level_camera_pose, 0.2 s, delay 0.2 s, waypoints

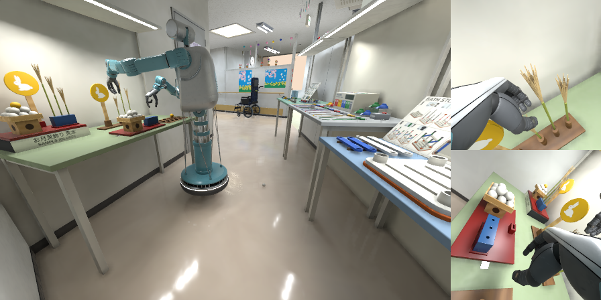R -613 146 1408, 0 100 0, -77 0 -64, 23, tips 15 20 124, 15 74 125, 7 43 74. L -871 32 1390, 10 95 28, 95 -1 -31, 24, tips 15 -28 124, 21 -67 125, 4 -66 126. Base. Camera 1036, -1 37 93, 100 1 0
R347537602500600500423500436023t500500500i500500500m500500500 L282508598510595528595499469024t500500500i500500500m500500500 B500500500

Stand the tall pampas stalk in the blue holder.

R347536602500600500423500436023 L281510600509595529595500469024 B500501500
